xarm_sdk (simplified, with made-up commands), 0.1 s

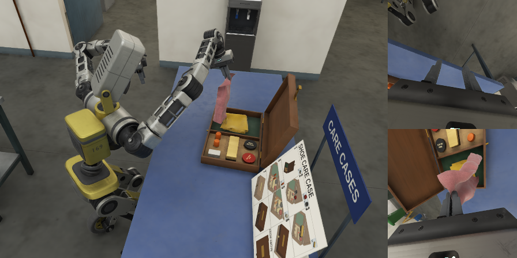R 581 -169 296, 26 -35 -90, -55 72 -43, 3. L 364 245 163, 16 -11 -98, 57 82 0, 50. Base. Camera -337 -977 1037, 50 56 -66, 77 -64 3
right.set_servo_cartesian([581.2, -169.2, 296.1, -154.3, -0.2, -142.8])
right.set_gripper_position(19)
left.set_servo_cartesian([363.9, 245.4, 163.1, 180.0, 11.2, 145.6])
left.set_gripper_position(386)
base.move(0.0, 0.0, 0.0)

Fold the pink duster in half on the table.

right.set_servo_cartesian([582.9, -171.6, 286.6, -156.3, -0.1, -142.8])
right.set_gripper_position(0)
